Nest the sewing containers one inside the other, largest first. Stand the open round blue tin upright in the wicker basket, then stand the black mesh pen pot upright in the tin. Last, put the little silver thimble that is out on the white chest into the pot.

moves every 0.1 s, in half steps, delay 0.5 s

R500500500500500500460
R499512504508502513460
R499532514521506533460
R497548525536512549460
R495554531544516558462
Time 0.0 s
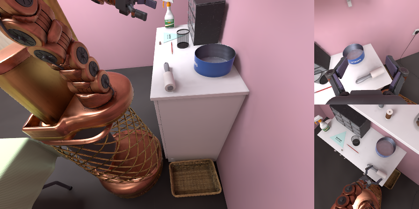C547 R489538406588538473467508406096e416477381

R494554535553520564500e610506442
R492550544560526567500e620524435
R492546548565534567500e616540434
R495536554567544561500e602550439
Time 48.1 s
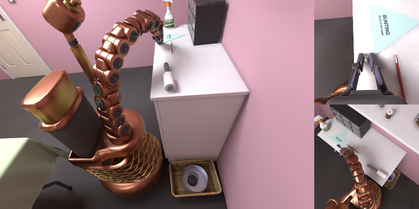C547 R489613510505576565600500492016e455559418

R499440482
R498454479
R499464482
R499484487
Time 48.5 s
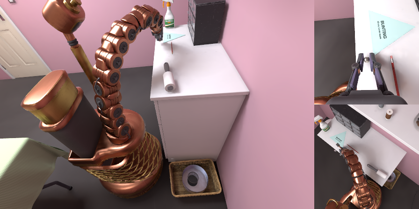C547 R489603509505576565600500492016e454556418

R499496494
hold
hold
R507500483500506500500
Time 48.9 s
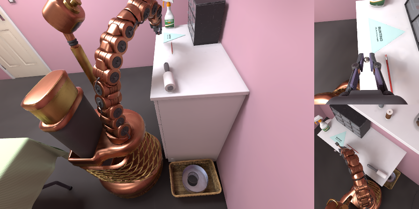C547 R489592505506575566600500492016e453553415

R517500460500512500500e496492462
R525498432501518498500e488488439
R532496412501524498500
R544498393500530497500
R548498381498532499500
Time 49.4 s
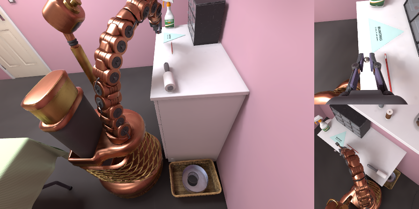C547 R489592505506576565600500491016e452552414

R550500375498534499500
R551496376500534497500
R550498378498536499500
R550498375498536499500e471496439
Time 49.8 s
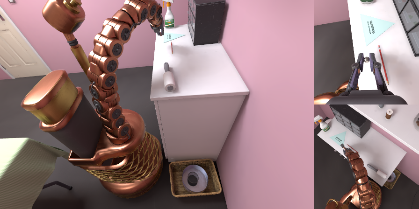C547 R495592490516574565597500477016e449550399

R550498375498536499500e474498441
R551500376500534497500
R551496376500536497500
R551496376501536498500
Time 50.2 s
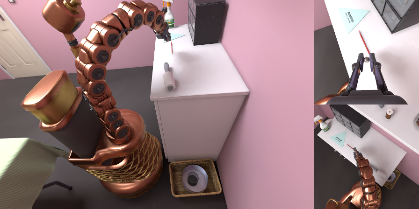C547 R505592464531574560589499455016e442548383

R551500376500536500500
R551500374498536499500
R550500375498536499500e493502472
R550500375500536497500
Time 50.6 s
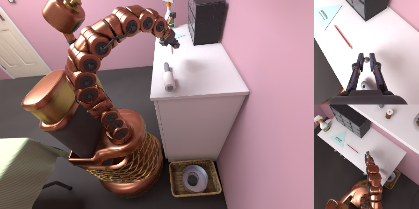C547 R515591438546573551575498434016e436548371

R550502375500536497500
R548506374501538498500
R548516374500538500500
R547524376498540499500
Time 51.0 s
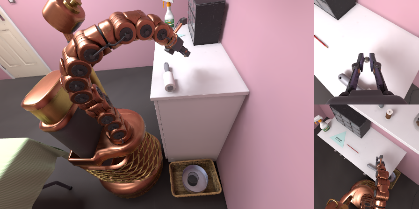C547 R526591412558572538557498418016e434548364

R545534382500540497500
R541540386500540497500
R535548394501540498500
R532552399501538498500e537510534
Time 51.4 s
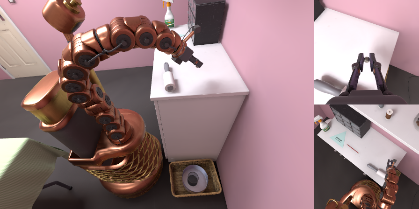C547 R536592386567571524534499406016e435549360

R528566404502528504500e551516522
R529580407503516510500e565522496
R524594413505510514500e572528476
R519600420507508515500e570532459
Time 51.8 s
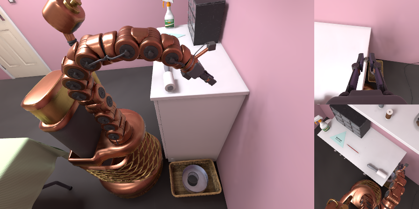C547 R544599362571570505508500400016e440551360

R516610427508506516500e568538445
R513616435508504516500e564542440
R509620444507504515500e560548442
R506626452505506514500e556552444
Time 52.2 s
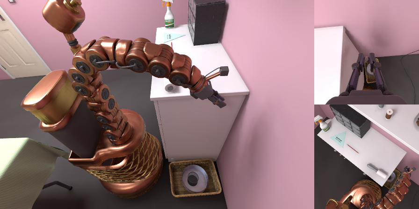C547 R550613343568573495490502400016e452555360

R504624458505506514500
R501626461505504514500
R501626461505504514500
R501628461505504514500
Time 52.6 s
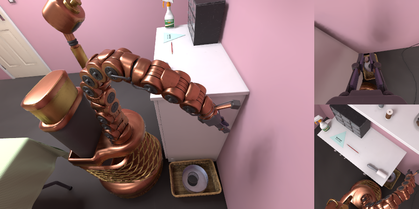C547 R553636328559580497486506401016e465563348

R502626464505504514500
R499628467505506514500
R496628475506506512500
R491630481505504514500
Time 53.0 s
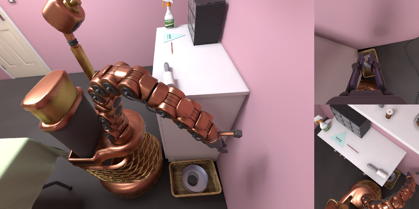C547 R553662319551586499482509402016e477576337

R487628491504502515500
R484632501503498517500
R479630512499492519500
R473628523496486522500
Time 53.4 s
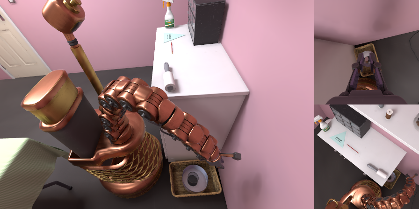C547 R553689312542591501478512403016e488591326

R466626532495482524500
R464622538496480522500
R461618546495480521500
R463614547495482521500
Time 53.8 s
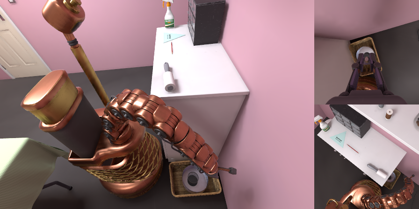C547 R550716310531595504476512404016e500609321

R463614547497484520500
R466612542500486517500
R469610539506492512500
R476604532512496504500
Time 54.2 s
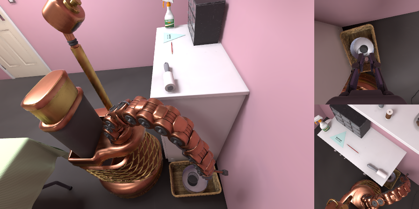C547 R543742317515599504488506401016e511628326

R481590526513500499500
R483574520510500500500
R488554516507500500500
R492540511
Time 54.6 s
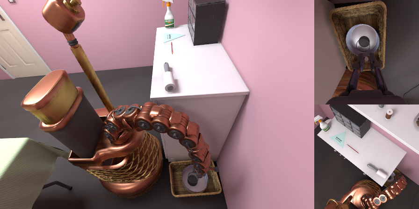C547 R535766327500600504498504400016e519648332

R496520505503500500500
R500506500
hold
hold
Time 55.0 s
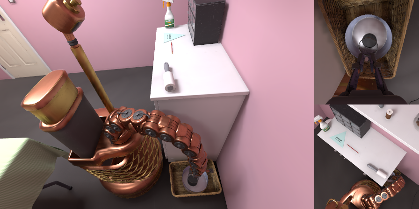C547 R532784332498599512499512401016e520664328

hold
R502518501
R502538501
R500552500
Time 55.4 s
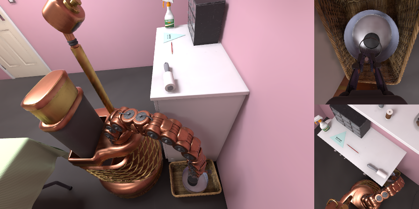C547 R531788333498599514499514401016e520667328

R497558500
R498560503
R502558501
R500558500e499560512
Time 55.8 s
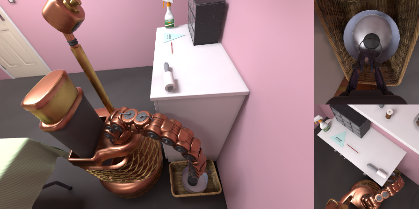C547 R531792333498599514499514401016e520671328

R500558500
R497554500
R500548500
R502536501
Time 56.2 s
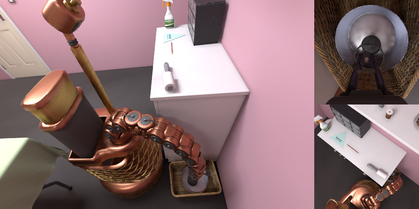C547 R531804333498599514499514401016e521683328

R500528500
R501518498
R501512498
hold
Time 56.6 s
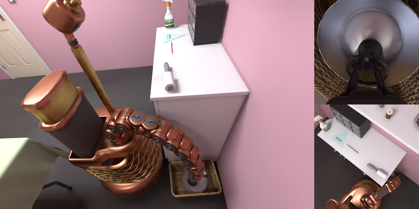C547 R531816333498599514498514401016e520695330

R500502500
hold
hold
R500500500500500500510
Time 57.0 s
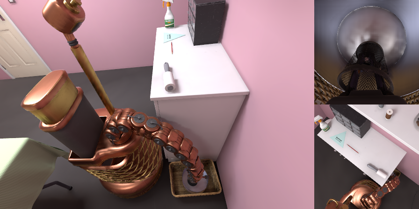C547 R531820333498599514499514401016e520699331

R500500500500500500508
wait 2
R500488500
R500470500
R503446500
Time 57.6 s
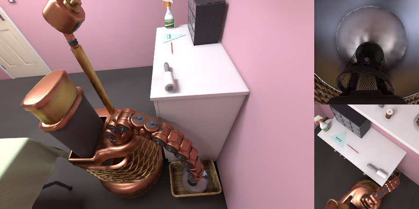C547 R531821333498599514499514401018e520700331

R502426501
R496414502
R500408500
R497408490
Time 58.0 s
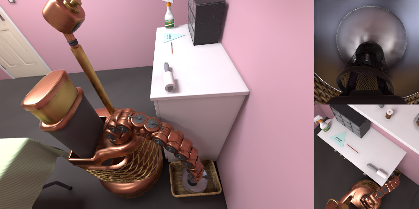C547 R531819333499599514499514401024e520697331

R495406474499500502500
R492406454498500503540
R488412439498500503540
R491420434497500500540
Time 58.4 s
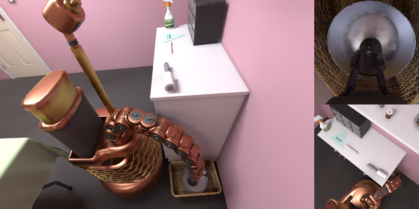C547 R531803333499599513499513401024e520679329

R488432442499500502540
R490446453498500503540
R492462464498500503537
R497476478
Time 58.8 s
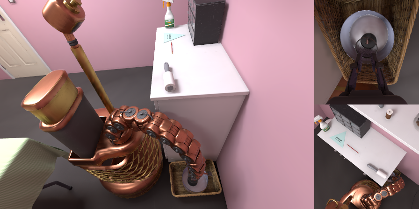C547 R530784326499599512499512401025e516660322

hold
hold
hold
hold
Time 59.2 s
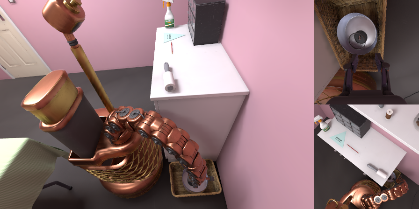C547 R528770315499599510499510401056e512649315

hold
hold
hold
hold
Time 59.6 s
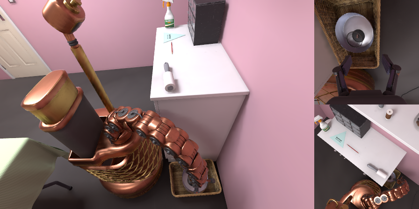C547 R528768313499600510498510400079e512648315

hold
hold
hold
hold
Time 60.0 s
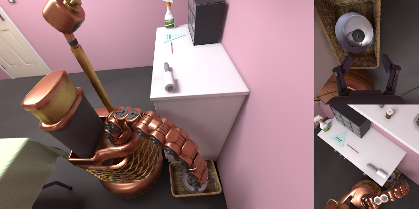C547 R528768313498599510498510400079e512648315

hold
hold
hold
hold
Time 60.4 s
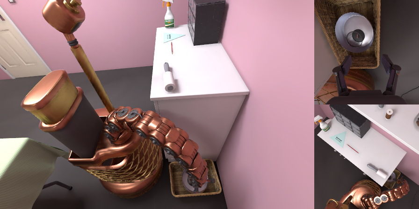C547 R528768313498599510498510400079e512648315

done
